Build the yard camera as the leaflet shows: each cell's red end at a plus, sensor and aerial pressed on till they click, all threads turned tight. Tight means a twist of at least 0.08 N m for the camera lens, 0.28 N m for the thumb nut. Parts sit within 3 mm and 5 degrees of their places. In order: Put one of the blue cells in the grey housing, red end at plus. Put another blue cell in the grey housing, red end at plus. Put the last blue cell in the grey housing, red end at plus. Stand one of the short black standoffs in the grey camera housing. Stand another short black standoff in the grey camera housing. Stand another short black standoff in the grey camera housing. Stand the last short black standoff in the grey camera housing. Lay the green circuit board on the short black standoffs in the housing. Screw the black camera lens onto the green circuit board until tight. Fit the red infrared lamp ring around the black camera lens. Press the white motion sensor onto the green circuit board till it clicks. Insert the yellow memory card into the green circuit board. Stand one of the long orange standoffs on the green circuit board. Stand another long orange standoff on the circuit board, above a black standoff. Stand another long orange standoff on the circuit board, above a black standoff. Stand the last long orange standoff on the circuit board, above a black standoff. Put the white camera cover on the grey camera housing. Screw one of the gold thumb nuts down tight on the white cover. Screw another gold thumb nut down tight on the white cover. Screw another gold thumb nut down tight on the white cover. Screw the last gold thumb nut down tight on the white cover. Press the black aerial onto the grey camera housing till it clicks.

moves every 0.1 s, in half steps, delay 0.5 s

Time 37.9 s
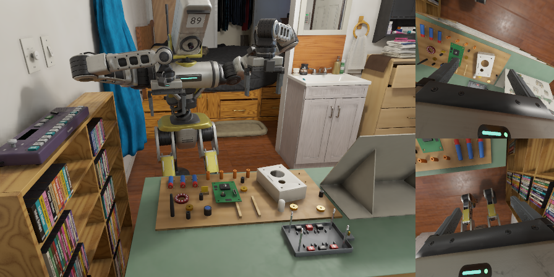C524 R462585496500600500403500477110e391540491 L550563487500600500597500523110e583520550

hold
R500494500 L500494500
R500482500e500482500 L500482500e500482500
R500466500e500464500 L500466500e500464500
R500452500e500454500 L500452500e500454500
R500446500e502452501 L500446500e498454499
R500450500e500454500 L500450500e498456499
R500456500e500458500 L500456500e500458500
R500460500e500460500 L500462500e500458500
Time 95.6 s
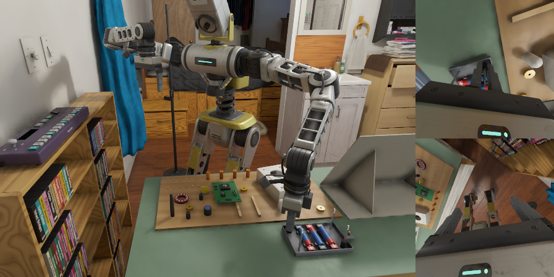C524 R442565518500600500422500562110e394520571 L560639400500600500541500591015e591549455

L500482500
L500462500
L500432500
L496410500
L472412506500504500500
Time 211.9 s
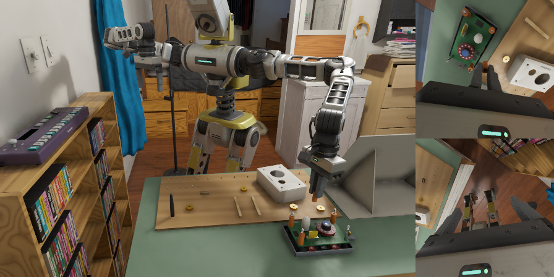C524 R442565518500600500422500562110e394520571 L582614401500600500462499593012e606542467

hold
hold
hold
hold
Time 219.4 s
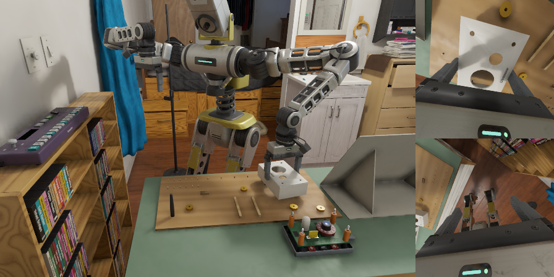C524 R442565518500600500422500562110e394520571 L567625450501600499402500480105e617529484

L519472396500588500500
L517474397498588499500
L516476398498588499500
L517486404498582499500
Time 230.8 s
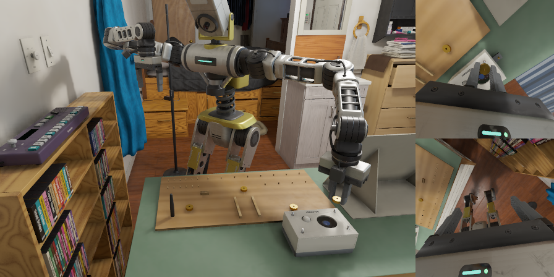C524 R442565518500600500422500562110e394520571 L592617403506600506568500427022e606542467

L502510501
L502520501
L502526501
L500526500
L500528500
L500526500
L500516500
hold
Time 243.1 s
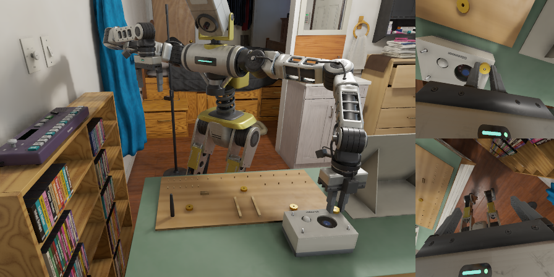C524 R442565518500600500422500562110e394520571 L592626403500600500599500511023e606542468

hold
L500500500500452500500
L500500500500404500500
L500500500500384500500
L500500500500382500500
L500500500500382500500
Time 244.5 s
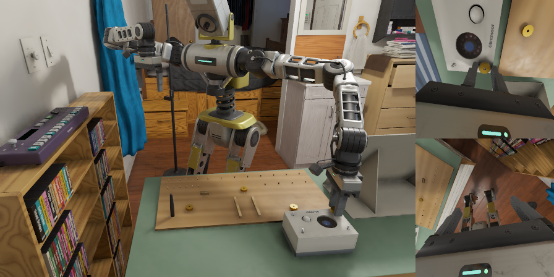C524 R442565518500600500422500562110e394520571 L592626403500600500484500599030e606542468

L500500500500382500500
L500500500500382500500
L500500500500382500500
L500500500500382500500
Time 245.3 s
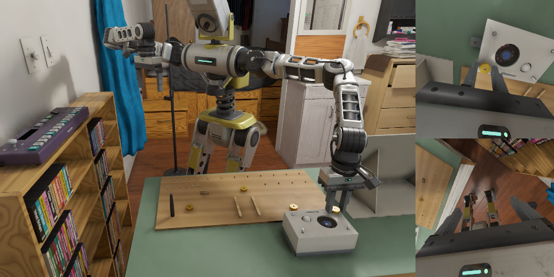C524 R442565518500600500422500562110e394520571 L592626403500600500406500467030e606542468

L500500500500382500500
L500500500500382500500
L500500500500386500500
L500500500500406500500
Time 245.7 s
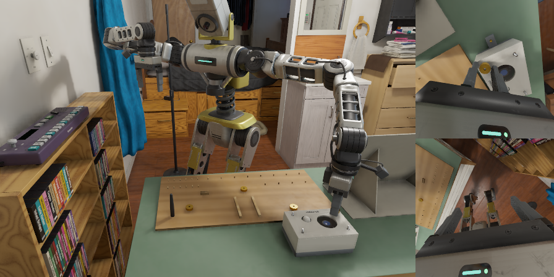C524 R442565518500600500422500562110e394520571 L592626403500600500455500411030e606542468

L500500500500432500500
L500500500500460500500
L500500500500480500492
hold
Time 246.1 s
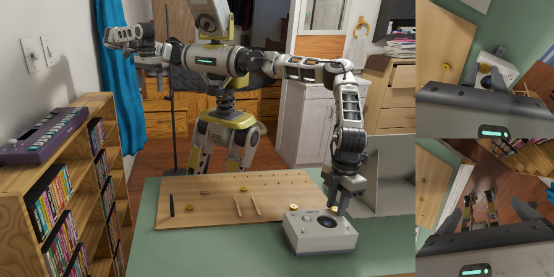C524 R442565518500600500422500562110e394520571 L592626403500600500549500413030e606542468

L500500500500506500500
L500502500500548500500
L500502500500594500500
L500502500500614500500
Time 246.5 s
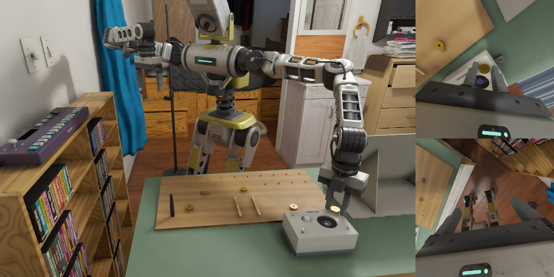C524 R442565518500600500422500562110e394520571 L592626403500600500576500435023e606542468

L500502500500618500500
L500502500500618500500
L499502502500618500500
L499502502500618500500
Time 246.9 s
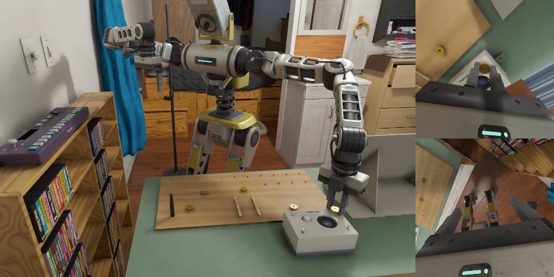C524 R442565518500600500422500562110e394520571 L592626403500600500549500413023e606542468

L499500502500618500500
L499502502501618498500
L499502502501618498500
L499500502502620501500
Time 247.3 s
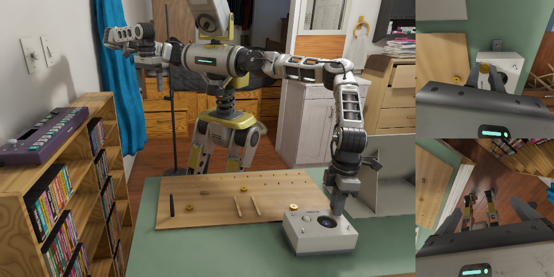C524 R442565518500600500422500562110e394520571 L592626403500600500466500406023e606542468

L499500502502620501500
L499500502500618500500
L499500502500618500500
L501500503500618500500
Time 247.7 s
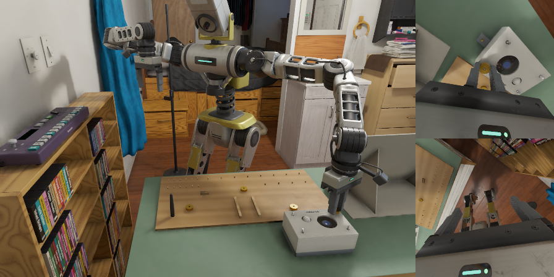C524 R442565518500600500422500562110e394520571 L592626403500600500406500466023e606542468

L502500501500618500500
L502500501501618498500
L502500501501618498500
L500500500502618501500
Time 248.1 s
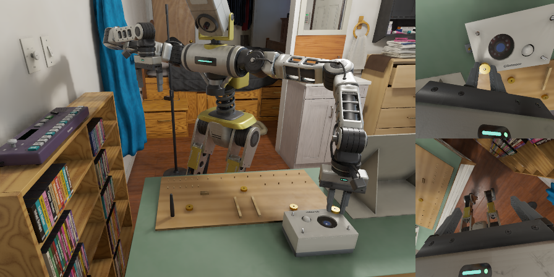C524 R442565518500600500422500562110e394520571 L592626403500600500414500551023e606542468

L500500500502618501500
L500500500500618500500
L500500500500618500500
L500500500500618500500
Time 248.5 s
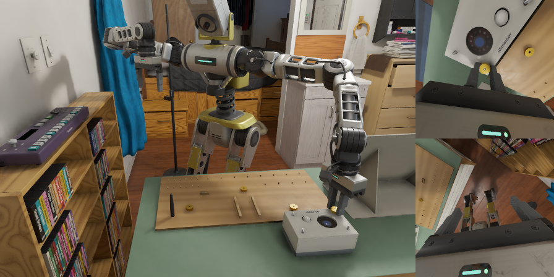C524 R442565518500600500422500562110e394520571 L592626403500600500484500599023e606542468

L500500500500614500500
L500500500500594500500
L500500500500568500500
L500500500500540500500
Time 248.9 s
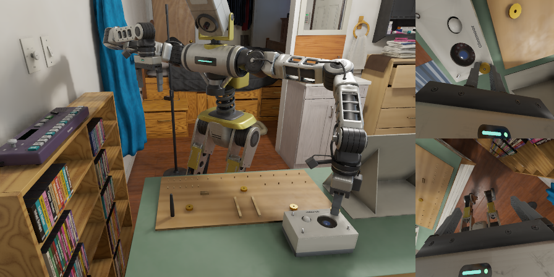C524 R442565518500600500422500562110e394520571 L592626403500600500565500576023e606542468

L500500500500520500507
hold
hold
hold
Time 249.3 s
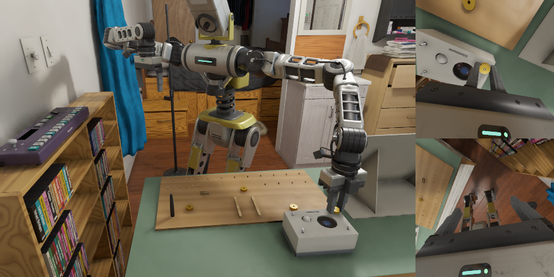C524 R442565518500600500422500562110e394520571 L592626403500600500598500522023e606542468

hold
hold
L500500500500452500500
L500500500500404500500
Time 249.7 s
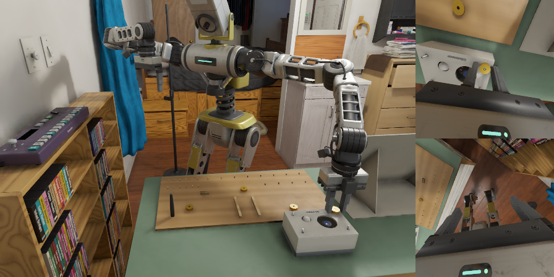C524 R442565518500600500422500562110e394520571 L592626403500600500600500508030e606542468

L500500500500384500500
L500500500500382500500
L500500500500382500500
L500500500500382500500
L500500500500382500500
L500500500500382500500
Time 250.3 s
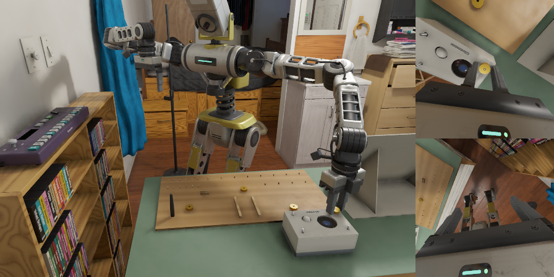C524 R442565518500600500422500562110e394520571 L592626403500600500580500560030e606542468

L500500500500382500500
L500500500500382500500
L500500500500382500500
L500500500500382500500
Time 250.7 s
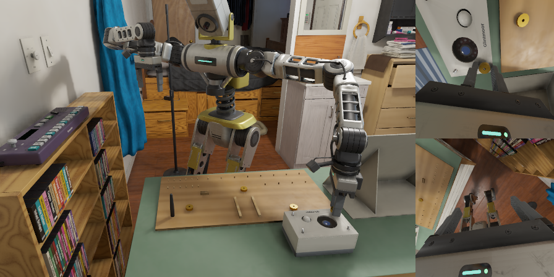C524 R442565518500600500422500562110e394520571 L592626403500600500506500600030e606542468

L500500500500382500500
L500500500501382498500
L500500500501382498500
L500500500498382499500
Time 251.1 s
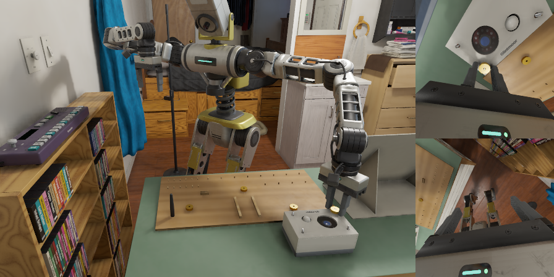C524 R442565518500600500422500562110e394520571 L592626403500600500427499568030e606542468

L500500500498382499500
L500500500500382500500
L500500500500382500500
L500500500500382500500
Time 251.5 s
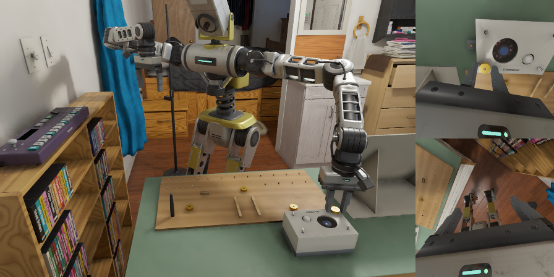C524 R442565518500600500422500562110e394520571 L592626403500600500401500488030e606542468

L500500500500382500500
L500500500500382500500
L500500500500382500500
L500500500500386500500
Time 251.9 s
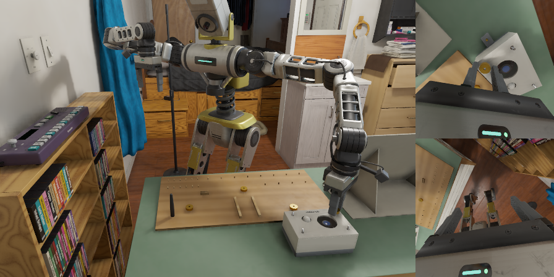C524 R442565518500600500422500562110e394520571 L592626403500600500446500416030e606542468

L500500500500406500500
L500502500500432500500
L500502500500460500500
L500500500500480500492
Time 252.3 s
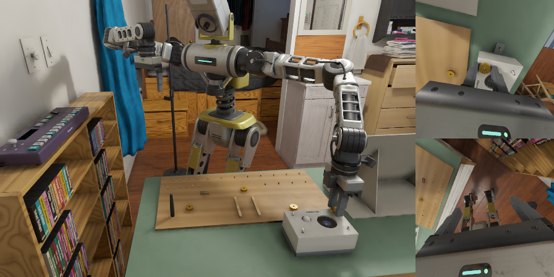C524 R442565518500600500422500562110e394520571 L592626403500600500530500404030e606542468

hold
L500500500500508500497
L500500500500550500500
L500500500500592500500
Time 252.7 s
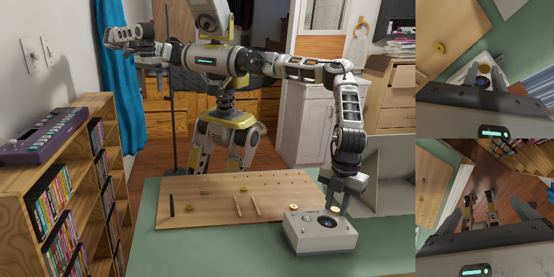C524 R442565518500600500422500562110e394520571 L592626403500600500574500433030e606542468

L500500500500612500496
L500500500500618500508
L500500500500618500500
L500500500500618500500
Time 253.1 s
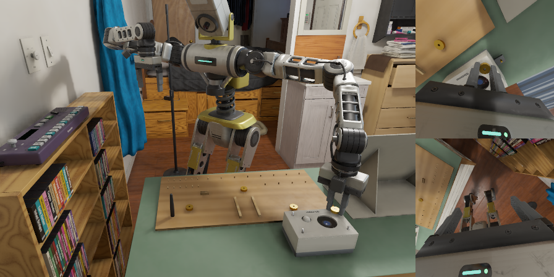C524 R442565518500600500422500562110e394520571 L592626403500600500566500424023e606542468

L499500502500618500500
L499500502500618500500
L499500502500618500500
L499500502502618501500
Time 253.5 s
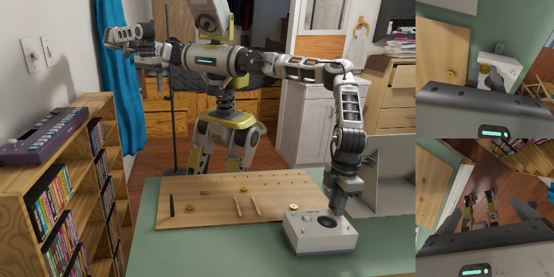C524 R442565518500600500422500562110e394520571 L592626403500600500487500401023e606542468

L499500502503618499500
L499500502500618500500
L499500502500618500500
L500500500500618500500
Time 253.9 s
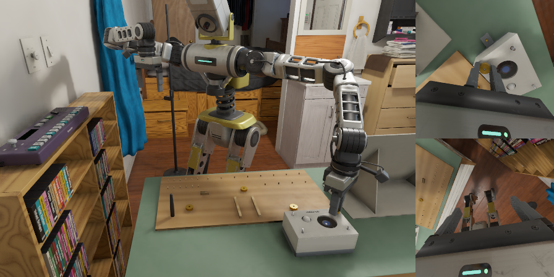C524 R442565518500600500422500562110e394520571 L592626403500600499415500447023e606542468

L500500500500618500500
L500500500500618500500
L500500500500618500500
L500500500500620500500
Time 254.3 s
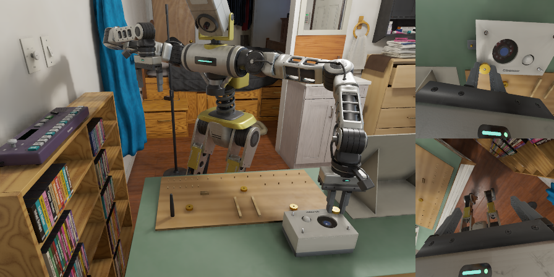C524 R442565518500600500422500562110e394520571 L592626403500600500405500531023e606542468

L500500500500620500500
L500500500500618500500
L500500500500618500500
L500500500500618500500
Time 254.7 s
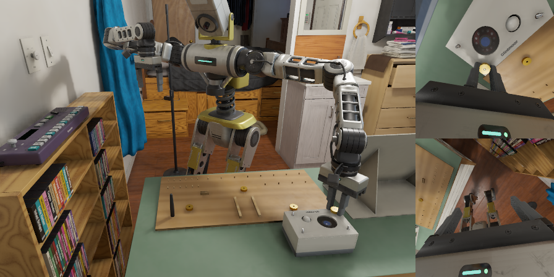C524 R442565518500600500422500562110e394520571 L592626403500600500462500593023e606542468

L500500500500618500500
L500500500500614500500
L500500500500594500500
L500500500500568500500
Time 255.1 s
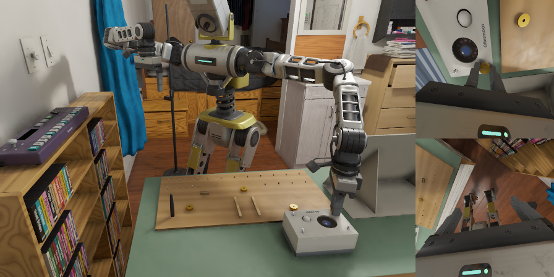C524 R442565518500600500422500562110e394520571 L592626403500600500547500588023e606542468

L500500500500540500500
L500500500500520500510
L500500500500508500507
hold
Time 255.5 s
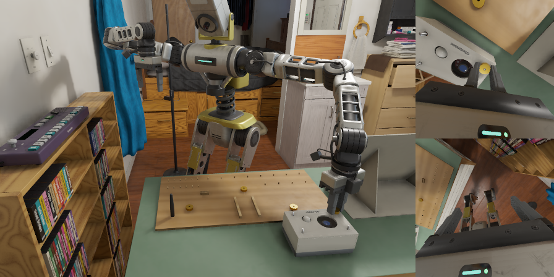C524 R442565518500600500422500562110e394520571 L592626403500600500596500527023e606542468

hold
hold
hold
L500500500500450500500
